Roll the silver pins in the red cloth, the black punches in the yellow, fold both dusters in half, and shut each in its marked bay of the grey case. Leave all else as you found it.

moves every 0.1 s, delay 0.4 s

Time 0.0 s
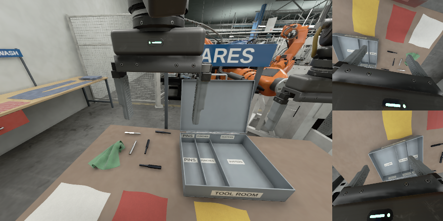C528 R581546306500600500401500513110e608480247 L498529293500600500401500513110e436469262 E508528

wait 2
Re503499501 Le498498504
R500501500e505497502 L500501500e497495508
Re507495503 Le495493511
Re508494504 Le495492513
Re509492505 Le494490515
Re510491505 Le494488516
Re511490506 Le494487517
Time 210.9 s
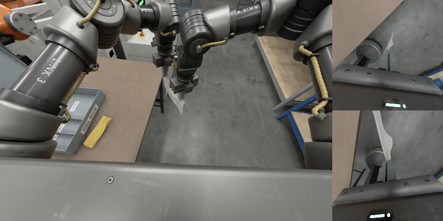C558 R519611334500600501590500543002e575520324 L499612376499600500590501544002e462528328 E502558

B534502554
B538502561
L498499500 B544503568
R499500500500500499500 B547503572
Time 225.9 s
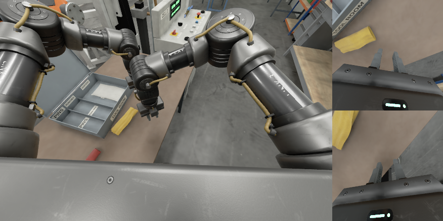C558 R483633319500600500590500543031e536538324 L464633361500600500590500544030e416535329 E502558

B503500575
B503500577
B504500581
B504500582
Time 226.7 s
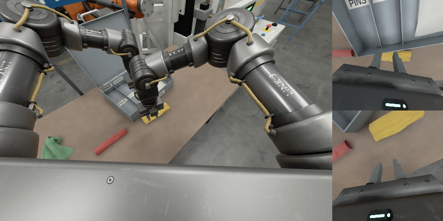C558 R483633319500600500590500543031e535538325 L463633361500600500590500544030e415535328 E502558

B504500588
B504500585
B504500585
B504500583
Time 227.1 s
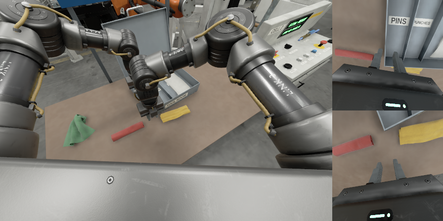C558 R483633319500600500590500543031e535538325 L463633361500600500590500544030e414535328 E502558

B504500582
B504500579
B504500577
B503500572
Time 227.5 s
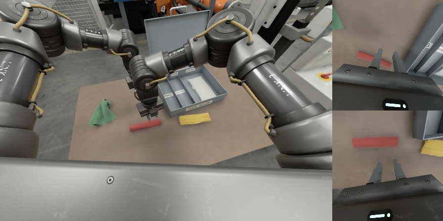C558 R483633319500600500590500543031e535538325 L464633361500600500590500544030e415535328 E502558

B503500569
B503500564
B503500561
B503500555
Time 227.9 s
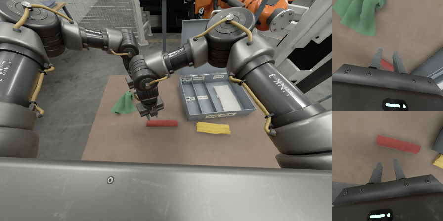C558 R483633319500600500590500543031e536538325 L464633361500600500590500544030e415535328 E502558

B503500550
B502500545
B502500539
B502500534
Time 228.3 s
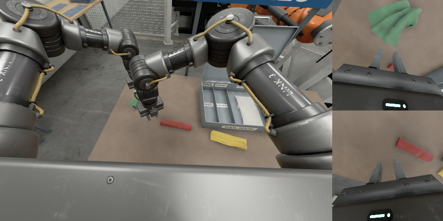C558 R483633319500600500590500543031e537538325 L464633361500600500590500544030e416535329 E502558

L501500500 B502500527
R501500500 L502500500 B501500522
B501500516
R502500500 L502499500 B500500509
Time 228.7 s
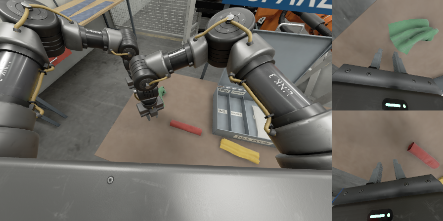C558 R483633319500600500590500543031e537538324 L464633361500600500590500544030e417535330 E502558

hold
hold
hold
hold
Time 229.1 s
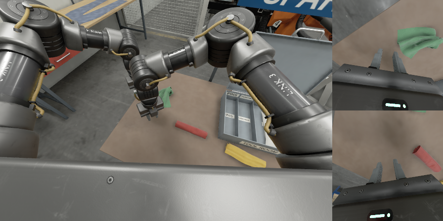C558 R484633319500600500590500543031e539538324 L464633361500600500590500544030e419535330 E502558

hold
R503502505500508500500 L501503502500498500500
R507505511500515500500 L503507505500495500500
R509506514500519500500 L505509507500494500500
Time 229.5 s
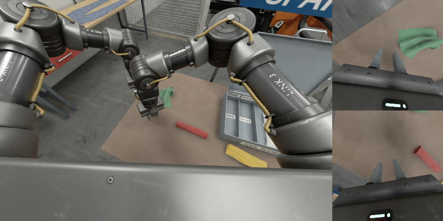C558 R484633319500600500590500543031e539539324 L464633361500600500590500544030e419535331 E502558

R510506515500519500500 L505509507500494500500
R509506514500519500500 L504508507500494500500
R508506514500519500500 L503508506500494500500
R508505513500519500500 L503509506501495500500
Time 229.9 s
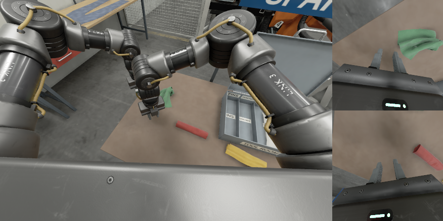C558 R486635322500600500595500530031e542541325 L465635362500600500588500548030e421538332 E502558

R508506513500518500500 L503509507501495500500
R509506514500518500500 L504509507500494500500
R509506514501519500500 L504508506500494500500
R508506513501519500500 L504508506500494500500
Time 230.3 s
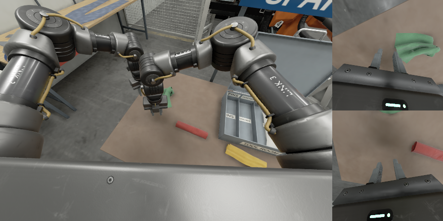C558 R489637328500600500600500502031e545544326 L466639365500600499584500555030e424541332 E502558

R508506513500519500500e505501501 L504508506500494500500
R509505514500518500500e503496500 L504508506500494500500
R509505515500518500500e504497501 L504508507501494500500
R509505514500519500500e505503501 L504508507501494500500
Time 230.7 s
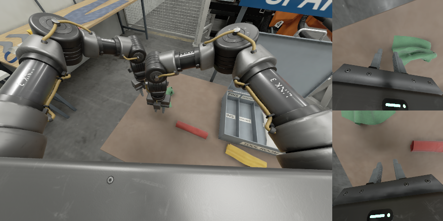C558 R493640334500600500597500475031e548548327 L468642368500600500579500562030e427545333 E502558

R508506513500519500500 L503510506500495500500
R508506513500519500500 L503509507500495500500
R508506514500519500500 L504508507500494500500
R508506514500518500500 L504508506500495500500
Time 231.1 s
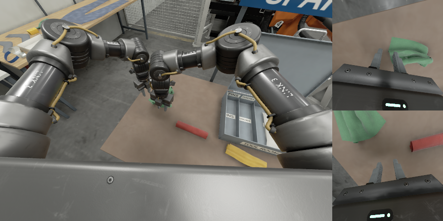C558 R496643340500600500586500450031e550548327 L470646371500600500573500569030e430549333 E502558

R509506514500519500500 L503508505501496500500
R509505513501519500500 L503508504501497500500
R508506513501518500500 L502508504500497500500
R508506514500518500500 L502508504500497500500
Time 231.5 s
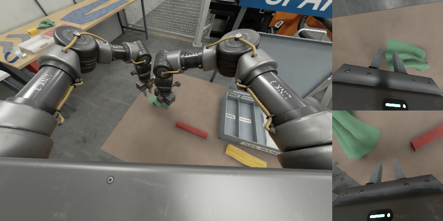C558 R500645346500600500569500428031e552552327 L471650374500600499567500574030e435552333 E502558

R508506514500519500500 L502507504
R508506513500519500500 L502507503500499500500
R508506513500518500500 L502507503500499500500
R507508513500518500500 L502507502
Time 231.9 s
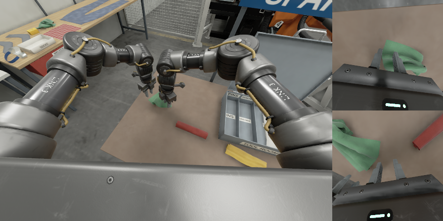C558 R503647352500600500547500412031e554555328 L472653376500600500563500577030e437556333 E502558

R505511513500517500500 L502507502
R502514512501513500500 L501507502
R501517512501510500500 L501507502
R500520512500508500500 L501506501
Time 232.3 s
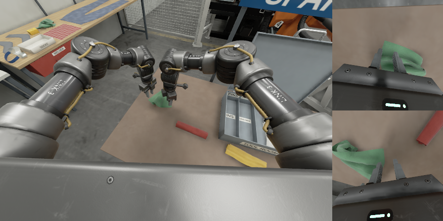C558 R507650357500600500521500402031e554559327 L473657377500600500562500579030e440559333 E502558

R499518511500507500500 L501506501
R499511506501505500500
R499504502501502500500
R500500500
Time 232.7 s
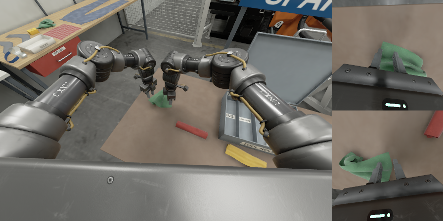C558 R508657363500600500503500400031e549565326 L474660378500600500562500579030e442561333 E502558

hold
R500501500 L500501500500501500500
R499505500500498500500 L500505500500502500500
R499510500500496500500 L501510500500503500500
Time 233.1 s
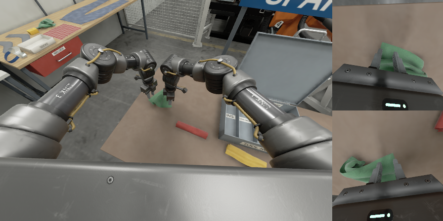C558 R507661365500600500497500400031e546567325 L474661378500600500562500579030e443562332 E502558

R499513500500496500500 L501513500500504501500
R498513500500496500500 L501513500500504501500
R498511500500497500500 L501511500500503500500
R499509500500498500500 L500509499500502500500
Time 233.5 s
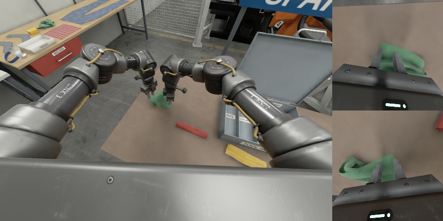C558 R507662365500600500499500400031e545569324 L474662378500600500563500577030e444564332 E502558

R500506500500499500500 L499507499
R500504500 L500505500
R500503499
hold
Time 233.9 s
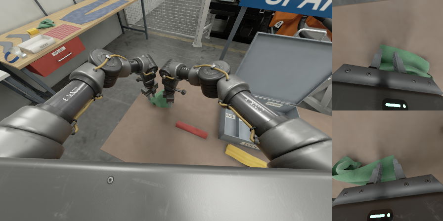C558 R507667365500600500504500400031e542572323 L474667378500600500567500574030e447567331 E502558

R500500500500500500497
R500500500500500500496
R500500500500500500509
hold
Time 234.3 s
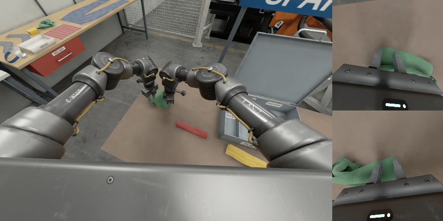C558 R507669365500600500505500400031e542573322 L474669378499600500568501574030e448568331 E502558

hold
hold
hold
R500501500 L500501500
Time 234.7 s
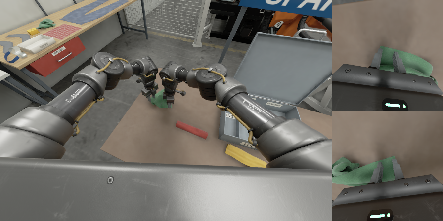C558 R507669365500600500505500400030e541573322 L474669378499600500568500574030e448568331 E502558

R500502500 L500503500
R500504500 L500504500
hold
R500504500 L500504500
hold
L500505500
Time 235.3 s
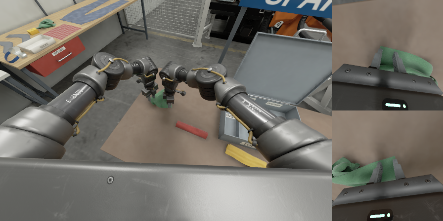C558 R507669365500600500505500400030e541573322 L474669378499600500568500574030e448569331 E502558

R500504500500500500495 L500504500500500500495
hold
hold
hold
R500504500500500500496 L500504500500500500496
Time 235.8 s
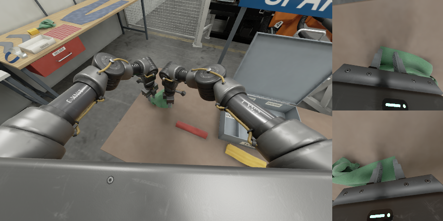C558 R507669366500600500505500400030e541573323 L474669379499600500568500574030e448569331 E502558

hold
R500504500500500500496 L500504500499500500496
hold
R500504500499500500495 L500505500500500500495
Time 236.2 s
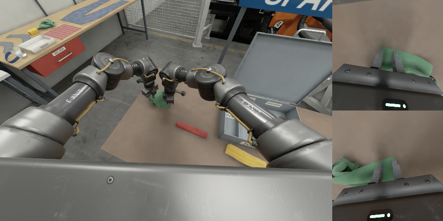C558 R506669365500600500505500400021e541573323 L474669379499600501568500574021e448569331 E502558

hold
R500504500500500500497 L499504500499500500497
hold
R501504501500500500497 L500504500500500500497
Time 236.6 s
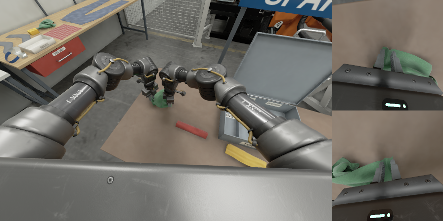C558 R506669365500600500505500400013e541573323 L474669379499600500568500574013e448569331 E502558

hold
R500504500499500500495 L499505500500500500495
hold
L499504499
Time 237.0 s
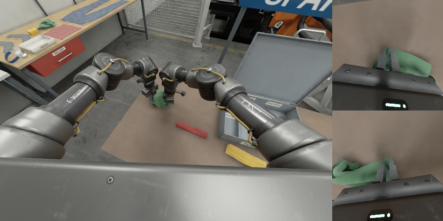C558 R506669365500600500505500400005e541573323 L474669379499600500568500574004e448569331 E502558

hold
hold
hold
R501497500500501500500 L499498500499499500500
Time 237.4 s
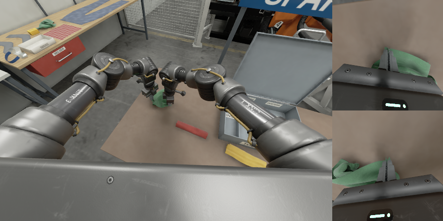C558 R506669365500600500504500400002e540573323 L474669379500600501568500574002e447569331 E502558

R501491500500503500500 L498492501499498500500
R502486500500504500500 L497486502499497499500
R502483499500504500500 L497483502499497499500
R502480499500504500500 L497479502499496500500
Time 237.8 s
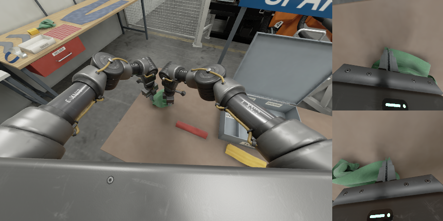C558 R507669365500600500504500400002e541573323 L474669378500600500567500574002e447568331 E502558

R502477499500505500500 L496477502500496500500
R504472500500507500500 L495473504500495500500
R504468500500508500500e514474506 L494469505500494500500
R504467500500509500500e511469506 L494467505499493500500
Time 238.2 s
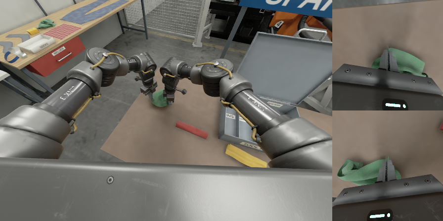C558 R507662365500600500498500400002e546568325 L473662379500600499564500577002e445564332 E502558

R505467499499509500500e508465504 L494466505499493500500
R505466499499509500500e508468503 L494466505500494500500
R505467500500508500500e509471502 L495467505500494500500
R504467500500508500500e507471500 L495467505500493500500
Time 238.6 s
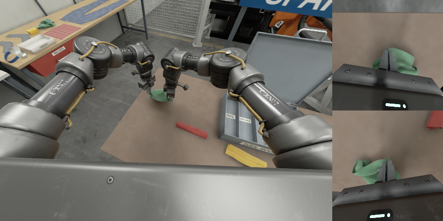C558 R509649365500600501487501401002e551558327 L471650381500600499557500582002e440555333 E502558

R504466500499508500500e506470499 L495466505500494500500
R504467499499507500500e505469497 L495468503500495501500
R503466499500505500500e504471497 L496467502
R502466499500504500500e504475497 L497466502500498500500e502475497
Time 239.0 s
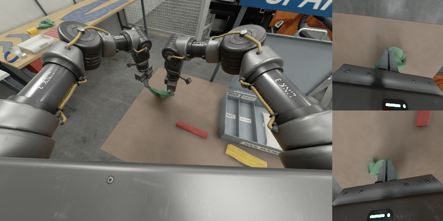C558 R511635365500600501475501403002e555545328 L468635383501600499549500587002e438546333 E502558

R501466499500503500500e502473495 L497465502500497500500e501472496
R502468498499503500500e500472493 L498467501e502476496
R502467499499503500500e500473493 L498467501500498500500e503476495
R501466499500504500500e499472492 L497467501499497500500e504476493
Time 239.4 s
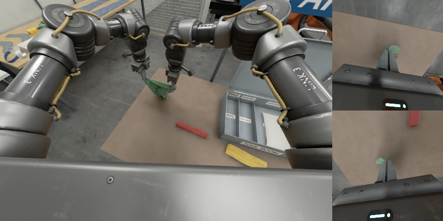C558 R512621365500600500467500406002e557533326 L467621385500600500545500590002e437537332 E502558

R501469499500504500500e499474491 L497469501e505478494
R501480499 L498479501500498500500e503487496
R501492500 L500492500
hold
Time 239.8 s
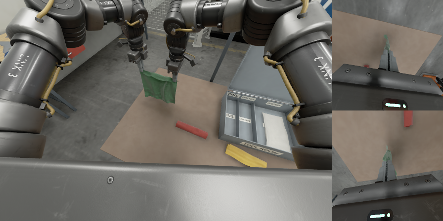C558 R513607364500600500462500407002e557521324 L465607385500600499541501591002e438526330 E502558

hold
hold
hold
hold
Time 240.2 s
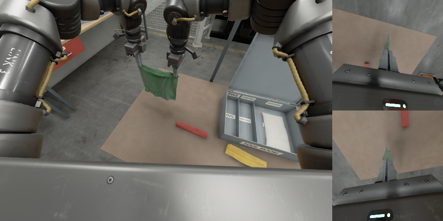C558 R513601364500600500461500408002e557517322 L465602385500600499540500592002e439523329 E502558

R499500499 L500500499
hold
hold
hold
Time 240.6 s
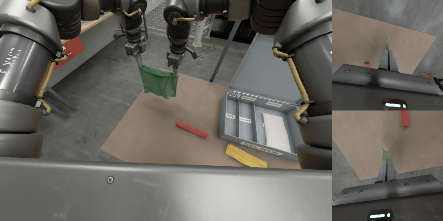C558 R513602364500600500461500408002e557517322 L465602385500600499540501592002e439523329 E502558

hold
hold
hold
hold
